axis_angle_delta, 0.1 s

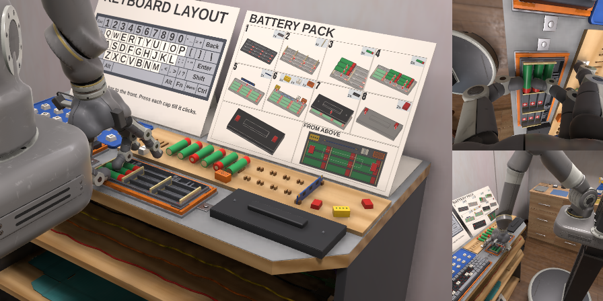R 486 213 25, 19 -2 -98, 98 -2 20, 12, tips 0 -19 158, 30 97 175, 0 16 160, -30 97 175. Base. Camera -289 -550 589, 76 49 -43, 55 -83 2

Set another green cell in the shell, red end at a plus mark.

position: 0.0 0.0 0.0; gripper: 1.6; thumb: 0.0 -0.2 0.0; index: 0.0 0.0 0.0; middle: 0.0 0.2 0.0; ring: 0.0 0.0 0.0
base: 0.0 0.0 0.0
